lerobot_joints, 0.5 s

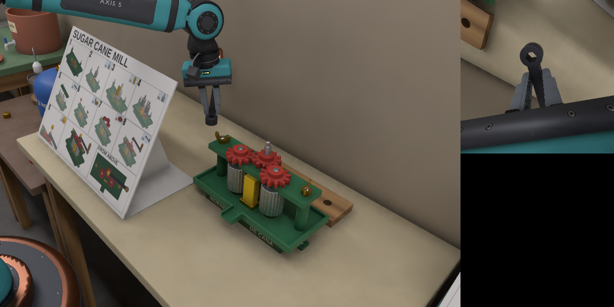R joints 13 2 103 -3 68 -64, 678 -157 111, 11 -7 -99, -77 62 -13, 18. Base. Camera 172 -875 591, 51 64 -57, 80 -60 4
{"j1.pos": 13.3, "j2.pos": 1.9, "j3.pos": 102.9, "j4.pos": -2.9, "j5.pos": 68.1, "j6.pos": -63.6, "grip.pos": 16, "forward.pos": 0.0, "left.pos": 0.0, "turn_left.pos": 0.0}

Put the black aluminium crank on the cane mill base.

{"j1.pos": 20.7, "j2.pos": 0.7, "j3.pos": 99.3, "j4.pos": -6.3, "j5.pos": 76.2, "j6.pos": -29.0, "grip.pos": 0, "forward.pos": -0.2, "left.pos": -0.2, "turn_left.pos": 0.0}
